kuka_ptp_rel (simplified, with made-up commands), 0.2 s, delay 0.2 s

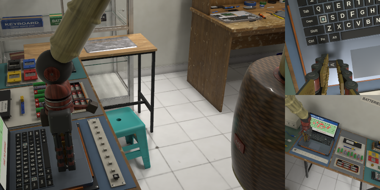R joints 5 43 30 75 0 32 -6, 670 -53 48, 0 0 -100, 3 -100 0, 15. Torso joints 380. Base. Camera 598 672 628, -16 -87 -47, -98 18 1

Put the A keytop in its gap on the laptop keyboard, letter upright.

PTP_REL {A1 -0.44, A2 2.98, A3 -2.00, A4 -4.03, A5 0.63, A6 2.74, A7 23.71}
GRIP(9.1)
